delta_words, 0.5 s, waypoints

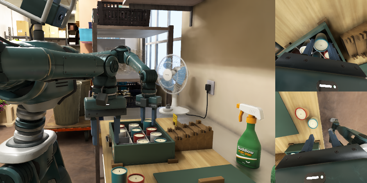R -89 244 631, 0 100 0, -96 0 -28, 50. L 51 312 1035, 0 100 0, 82 0 -57, 45. Base. Camera 407, 0 16 99, 100 -1 0

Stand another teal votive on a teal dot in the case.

R right 0 tipaway 0 L down 16 tipaway 0 open 15 B500500500
